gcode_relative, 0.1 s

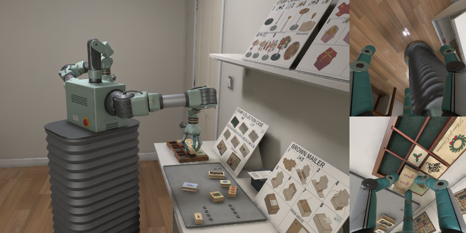R 489 -233 886, 1 -1 -100, 86 -50 2, 36, tips 0 -30 147, 19 13 145, -21 14 145. L 303 331 1114, 0 -1 -100, 76 -65 0, 142, tips 0 82 147, 71 -41 147, -71 -41 147. Base. Camera -797 -1339 1507, 69 68 -25, 70 -71 2

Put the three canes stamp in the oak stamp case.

T1 G91 G1 X-0.1 Y-0.1 Z-1.6 A-1.6 B-0.8 C-0.3 S21.6
